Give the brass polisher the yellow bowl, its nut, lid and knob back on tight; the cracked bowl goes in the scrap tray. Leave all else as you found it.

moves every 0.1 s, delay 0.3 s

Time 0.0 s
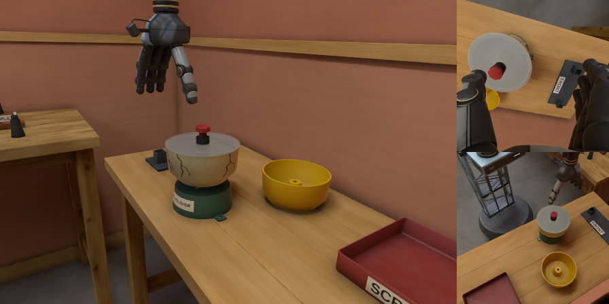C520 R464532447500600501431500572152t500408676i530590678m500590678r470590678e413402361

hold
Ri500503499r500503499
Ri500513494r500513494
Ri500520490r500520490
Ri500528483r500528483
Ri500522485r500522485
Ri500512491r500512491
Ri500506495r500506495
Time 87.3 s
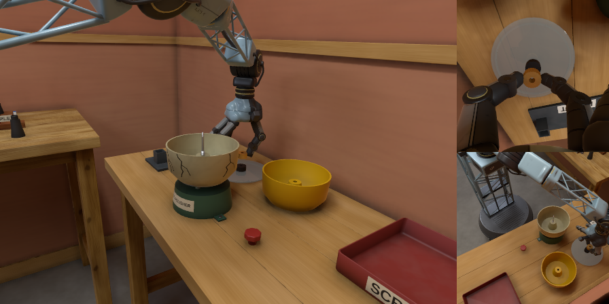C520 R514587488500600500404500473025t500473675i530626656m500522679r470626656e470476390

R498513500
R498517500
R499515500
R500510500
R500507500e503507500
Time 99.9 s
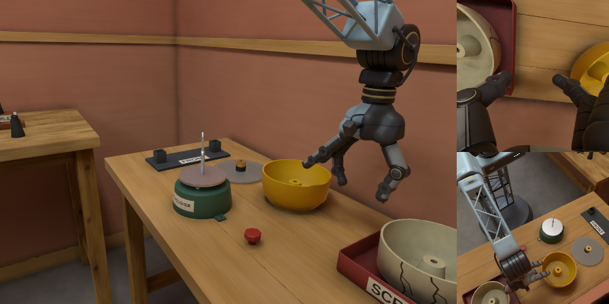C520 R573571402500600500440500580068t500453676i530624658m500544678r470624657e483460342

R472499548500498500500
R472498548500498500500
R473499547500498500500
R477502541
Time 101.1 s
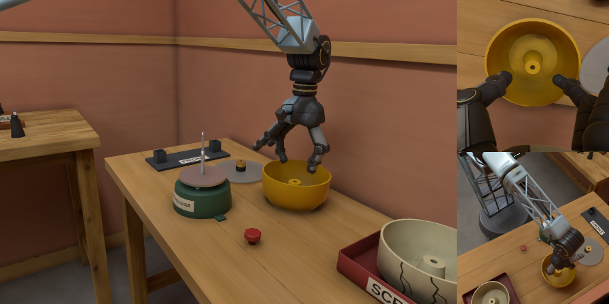C520 R549577444500600500435501576068t500453676i530624658m500544678r470625657e476461366

R501510501t500502500i500501499m500498500
R501521502t500505500m500495500
R500531502t500509500m500491500
R500532502t500511500m500489500
R499525501t500512500m500488500
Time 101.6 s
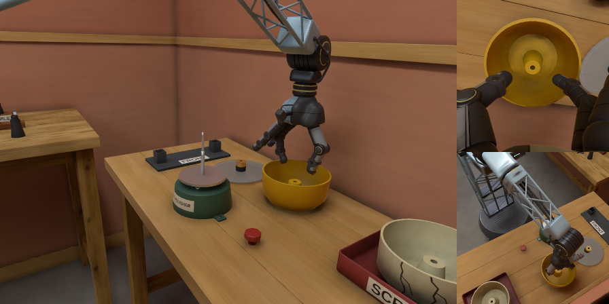C520 R549577444501600500435500576068t500453676i530624658m500544678r470625657e476462367

R500517501t500512500m500488500
R500508500t500512500m500488500
Rt500511500m500495500
Rt500501500
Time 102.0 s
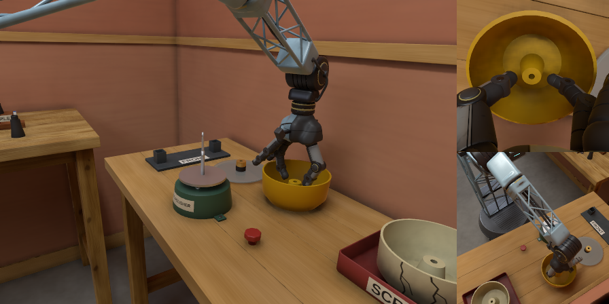C520 R549589444500600500435500576047t500463676i530623659m500533678r470625657e478469369

Rt500508497i500500499m500484494r500497502
Rt500516493i500497503m500470487r500494505
Rt500524490i500493506m500461481r500493506
Ri500492506m500463483r500492506
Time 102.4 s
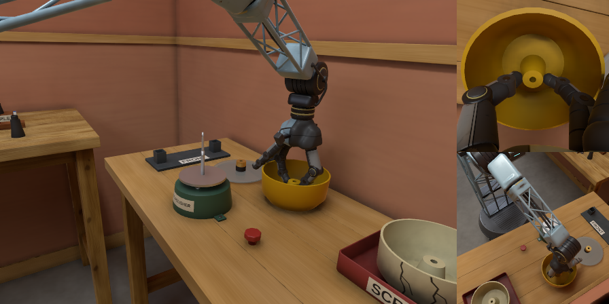C520 R550591444501600500435501576033t500471676i530623659m500527679r470625657e479469369

Ri500491507m500463483r500492506
Ri500491506r500492506
Ri500492506r500492505
Rt500524491r500492505
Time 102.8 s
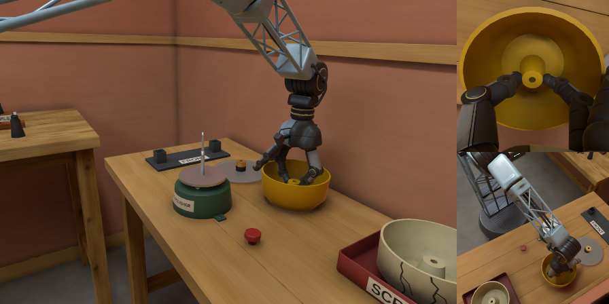C520 R549591444500600500435500576030t500472675i530619662m500525677r470619662e479470369

R500494500i500492505m500465484r500492505
R499483500500500500500i500492506r500492505
R495468499r500492505
R489454498i500492505m500467484r500492505e490469488
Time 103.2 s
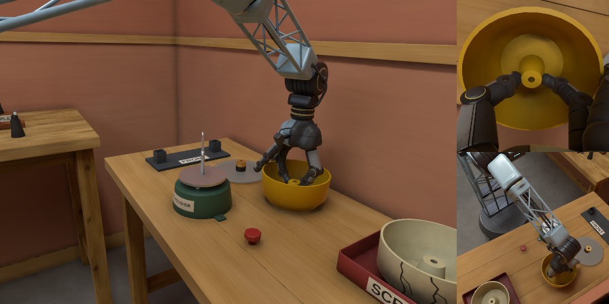C520 R549591444500600500435500576029t500470675i530616665m500523677r470610668e479470369

R482447497i500493505m500468485r500492505
R475447497
R470450496t500529489m500472486
R467452496
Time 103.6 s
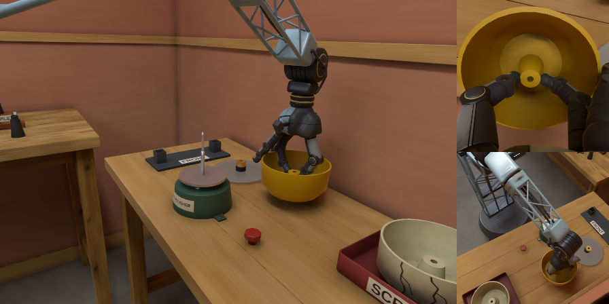C520 R547581444500600500435500576029t500468676i530614666m500520677r470606671e476462367

R466453495
R464454494
R462457494
R459460494
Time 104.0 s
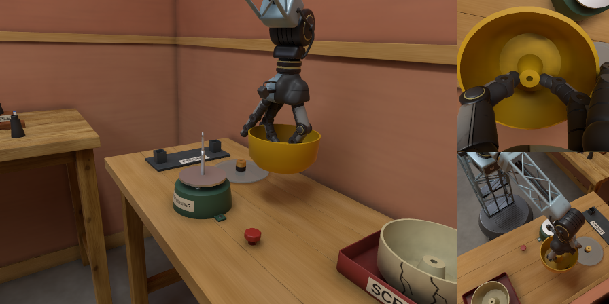C520 R536561443501600500435500576028t500467676i530612667m500519677r470605671e468444361

R455465494
R451471493
R448480493
R445488493e471473488
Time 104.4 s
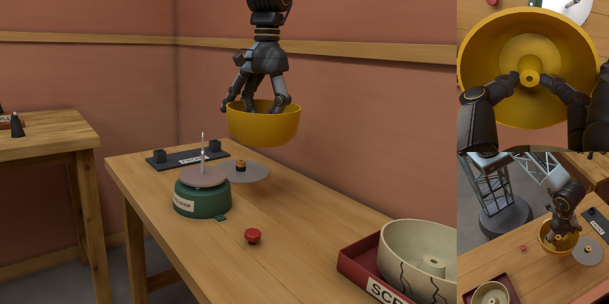C520 R521544441501600501435500576028t500467676i530612667m500519677r470605671e456428355

R448497493
R455504493
R469509495
R482512498
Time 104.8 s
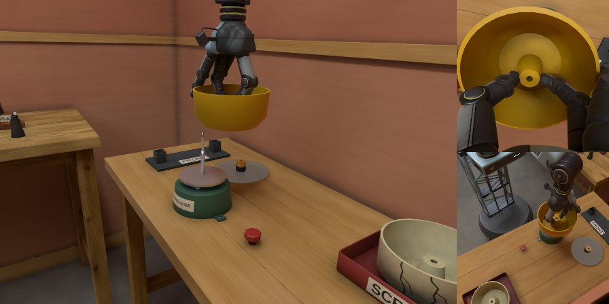C520 R500535438501600500435500576028t500467676i530612667m500519677r470605671e443415350

R493510498
Rm500472487
hold
hold
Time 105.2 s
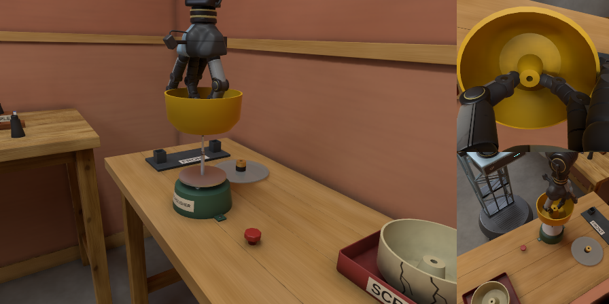C520 R486538436501600500435500576028t500467676i530612667m500519677r470605671e437410349

hold
R502505502
R502511503
R502519503
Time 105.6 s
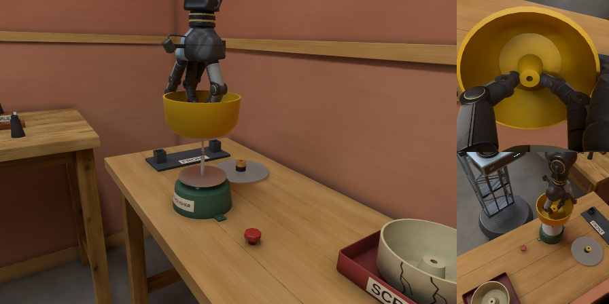C520 R486539436500600500435500576028t500467676i530612667m500519677r470605671e437410349

R500524501
R499527500
R500528500
R501528500
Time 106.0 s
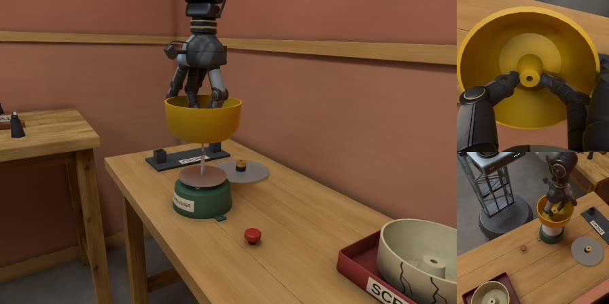C520 R487544437500600500435500576028t500467676i530612667m500519677r470605671e440412351

R500528499t500530489m500473488
R499529500t500530488
R500528500
R500522500
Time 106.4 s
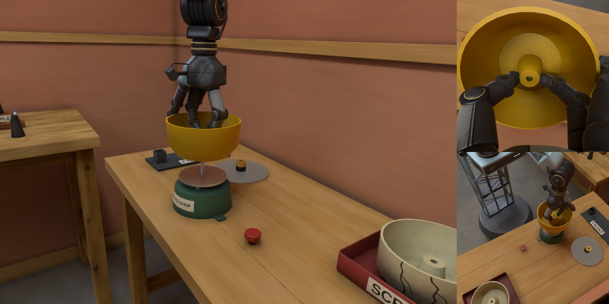C520 R487555437500600500435500576028t500468676i530613667m500519677r470605671e444417354

R500515500
R499510499
R500508500
R500504500
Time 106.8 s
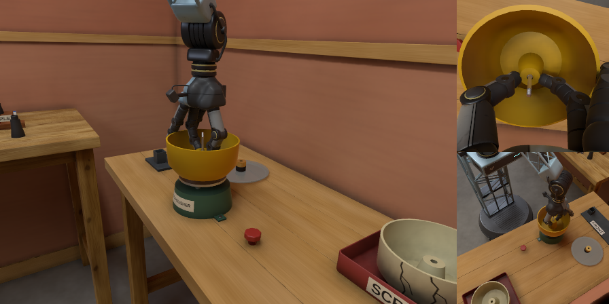C520 R487567437500600500435500576026t500469676i530613667m500519677r470604672e448421358

hold
hold
Rt500514496i500498501m500486495r500498501
Rt500499500i500499500m500499500r500499500
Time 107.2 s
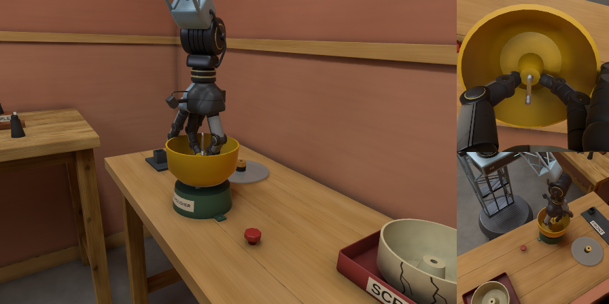C520 R487569437500600500435500576026t500469676i530613667m500519677r470605672e449423359

Ri500499500m500501500r500499500
Ri500500501r500501500
Rt500501500m500502500r500501500
Rt500501500
Rt500497500m500506500r500499500
Rt500493499i500502498m500513500r500505497
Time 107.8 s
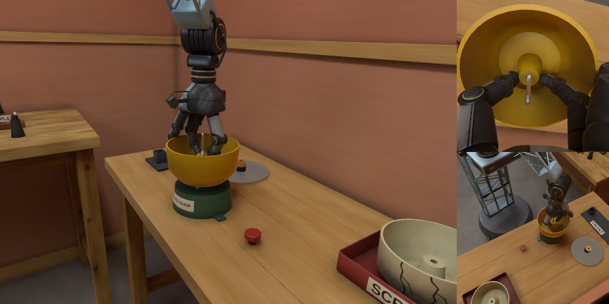C520 R487569437500600500435499576031t500466676i530613667m500520677r470604672e450423359

R500496500t500497499i500503498m500508500r500508495
R500484500t500496500i500504496m500507501r500509494
R500469500t500495500i500509493m500507501r500512491
R500455500m500507501r500509493
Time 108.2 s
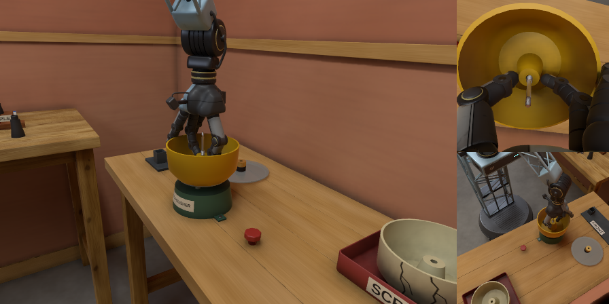C520 R487570437500600500435500576039t500463676i530614666m500526677r470607670e450423359

R501451501500499500500t500497500i500506495m500506500r500508493
R503455505500497501500t500499500m500503500
R507468513499492501500t500501500r500503497e500499495
R513482524499487500500t500502500i500501499r500504496e512511505
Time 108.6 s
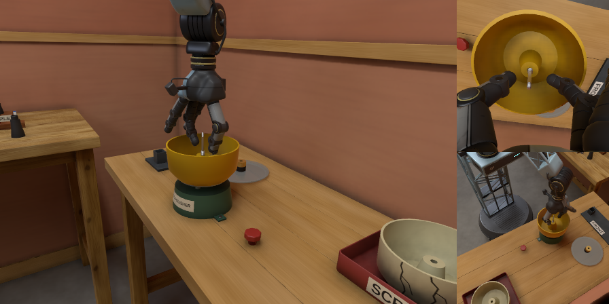C520 R487559437500600500435500576054t500458676i530622660m500535678r470620661e445418356

R518496534500483500500e522522515
R523504544500481500500r500505496
R526509549500480500500
R526511551500479500500r500503497
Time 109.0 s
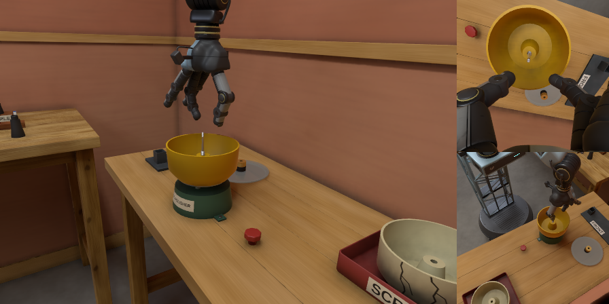C520 R489545442500600500428500569057t500458676i530624657m500538678r470621660e444416353

R526512550500479500500
R526513550501480499500
R524514546501480499500
R519515539501480499500
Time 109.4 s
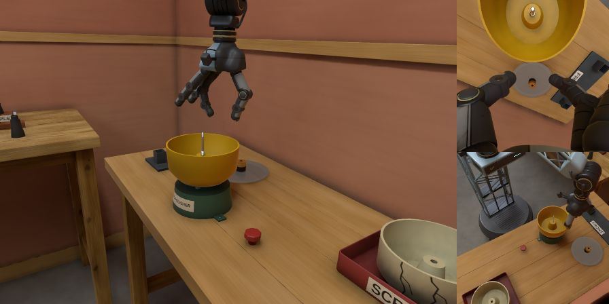C520 R499547460499600500411500546056t500459676i530625657m500538678r470625657e455430365

R515520529501479499500
R511531520501479499500
R508542515501480499500
R507550514501480499500
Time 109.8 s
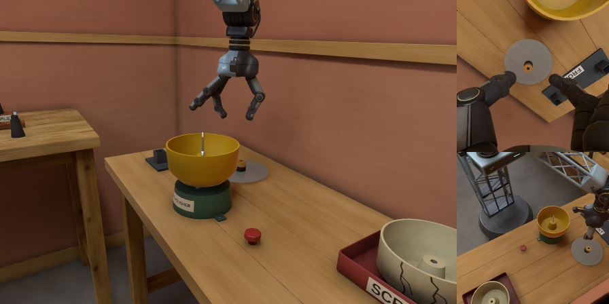C520 R509553478499600499402499519056t500459676i530625657m500538678r470625657e462449379

R506551513501481499500
R505547510500484499500e509535511
R503537506500489499500
R501525503501494500500
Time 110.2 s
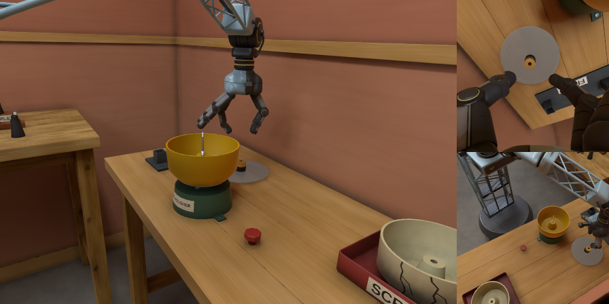C520 R513568486500600500400500490056t500459676i530625657m500538678r470625657e466463386

R500514501
hold
hold
R500500500
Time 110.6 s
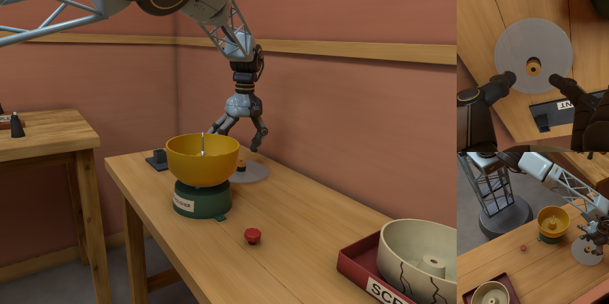C520 R514584489500600500404500473056t500459676i530625657m500538678r470625657e469475390

hold
R500501500t500501500m500499500
R499509500t500505500m500495500
R499519500t500508500m500492500
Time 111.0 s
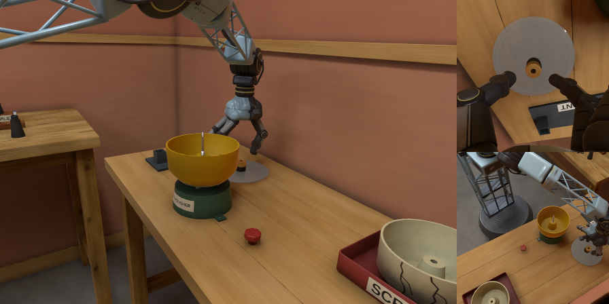C520 R514586489500600500404500473056t500459676i530625657m500538678r470625657e470475390

R500523500t500511500m500489500
R500519500t500512500m500489500
R500510500t500512500m500490500
Rt500504499i500499501m500494498r500499501
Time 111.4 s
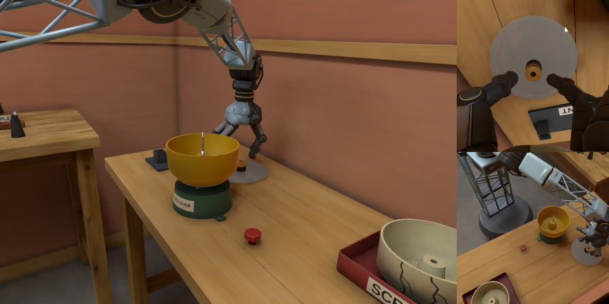C520 R514591489500600500404500473045t500464676i530625657m500533678r470625657e470477390

Rt500507497i500494505m500486495r500493506
Rt500513495i500493506m500477491
Rt500515495i500492506m500476491r500492506
Rt500516495i500492506m500476491r500492506
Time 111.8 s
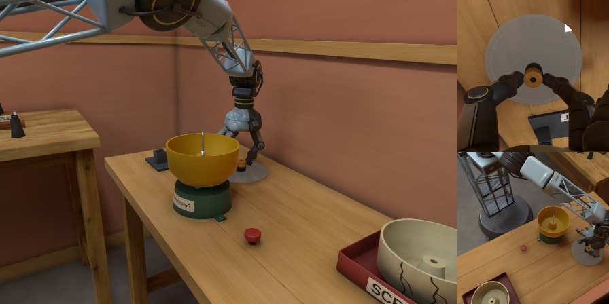C520 R514594489500600500404500473028t500473676i530624657m500524678r470624657e470480391

Ri500492506r500492506
Ri500492505r500492505
Ri500492505r500492505
Ri500510493r500510493
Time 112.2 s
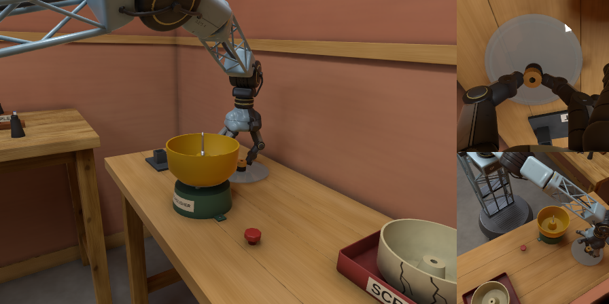C520 R514594489500600500404500473025t500474675i530614665m500522677r470614665e470480391

Ri500510493r500510493
Ri500510493r500510493
Ri500507494r500507494
Ri500507494r500508493
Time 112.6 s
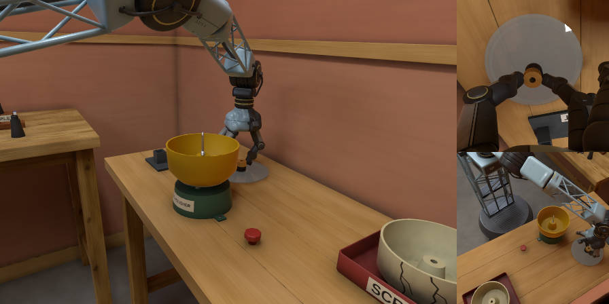C520 R514594489500600500404500473025t500474675i530614666m500522677r470614666e470480391

hold
Ri500504496
hold
hold
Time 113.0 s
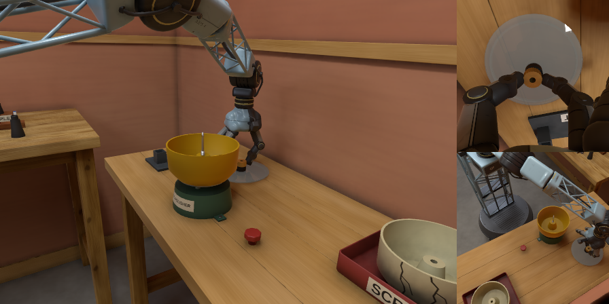C520 R514594489500600500404500473025t500474675i530623658m500522677r470624658e470480391

hold
R500488499
R500475499
R500457500
R500448500
